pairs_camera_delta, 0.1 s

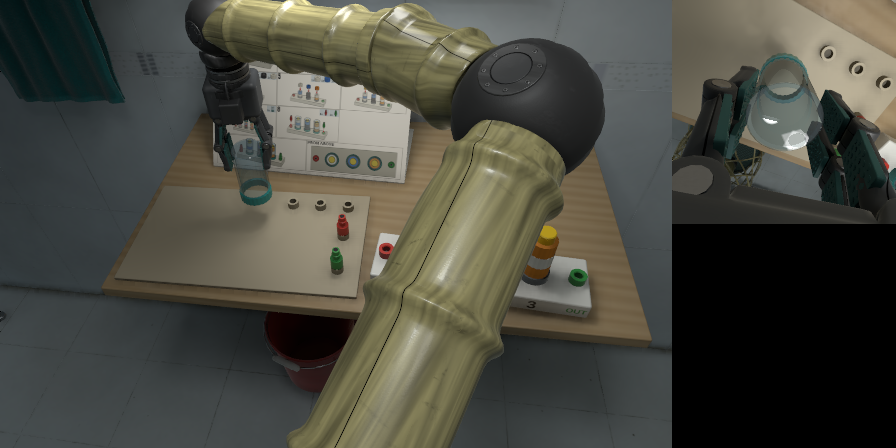R -152 -121 893, 6 69 72, 100 -5 -4, 53. Base. Camera 722, -6 -70 -72

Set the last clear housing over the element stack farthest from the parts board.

position x=+48 y=+1 z=-26 rotation rx=-0.3 ry=-0.4 rz=-1.0 grip=-3 | base forward=+0 left=+0 turn_left=+0.0
